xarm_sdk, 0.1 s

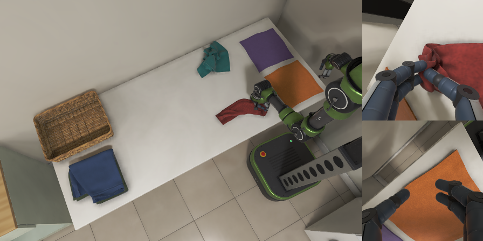R 394 -246 102, 0 0 -100, -86 51 0, 39, tips 0 -28 145, 12 27 147, -12 27 147. L 346 178 37, -43 -41 -81, 58 56 -59, 0, tips 0 10 144, 12 -2 146, -12 -2 147. Base. Camera -62 893 1560, 34 -12 -93, -41 -91 -3
right.set_servo_cartesian([393.8, -246.2, 101.6, 180.0, 0.1, -120.9])
right.set_gripper_position(262)
right.move_thumb(0.0, -28.5, 145.4)
right.move_index(11.5, 27.4, 146.8)
right.move_middle(-11.5, 27.4, 146.9)
left.set_servo_cartesian([345.6, 177.7, 36.8, -143.7, 0.1, 133.6])
left.set_gripper_position(0)
left.move_thumb(0.0, 9.8, 143.8)
left.move_index(11.5, -2.3, 145.6)
left.move_middle(-11.5, -2.3, 147.0)
base.move(0.0, 0.0, 0.0)

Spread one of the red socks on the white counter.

right.set_servo_cartesian([393.6, -246.3, 101.6, 180.0, 0.1, -120.9])
right.set_gripper_position(263)
right.move_thumb(0.0, -28.6, 145.4)
right.move_index(11.5, 27.5, 147.0)
right.move_middle(-11.5, 27.8, 146.9)
left.set_servo_cartesian([347.0, 179.5, 36.4, -143.0, -0.2, 133.6])
left.set_gripper_position(2)
left.move_thumb(0.0, -19.1, 126.0)
left.move_index(11.5, 19.8, 132.2)
left.move_middle(-11.5, 23.2, 131.2)
base.move(0.0, -0.1, 0.0)
